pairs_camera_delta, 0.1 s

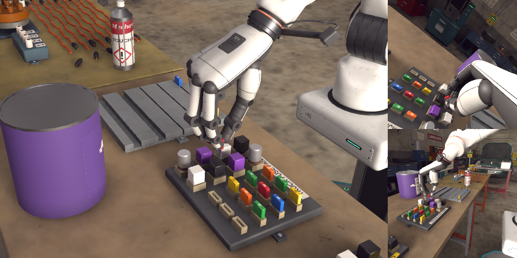R 47 11 845, -8 86 50, -86 19 -46, 1, tips 21 55 176, 34 78 178, 9 78 177, -14 60 80, -31 60 72. Base. Camera 532, 2 -85 -52

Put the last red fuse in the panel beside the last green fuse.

position x=+12 y=+33 z=-51 rotation rx=-0.9 ry=-0.7 rz=-0.8 grip=-1 thumb thumb_x=+4 thumb_y=+26 thumb_z=-11 index index_x=-4 index_y=-13 index_z=-5 middle middle_x=-1 middle_y=-13 middle_z=-6 ring ring_x=+0 ring_y=+0 ring_z=+0 little little_x=+1 little_y=+0 little_z=+0 | base forward=+0 left=+0 turn_left=+0.0
